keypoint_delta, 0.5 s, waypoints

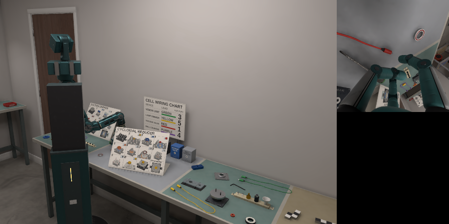R -422 873 2056, -47 88 0, -88 -47 -1, 29, tips 0 22 124, 20 12 152, -20 12 153. Base. Camera 1805, 1 28 96, 100 -3 0

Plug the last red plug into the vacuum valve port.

R501560495500499506500499517t500500499i501501500m501500500
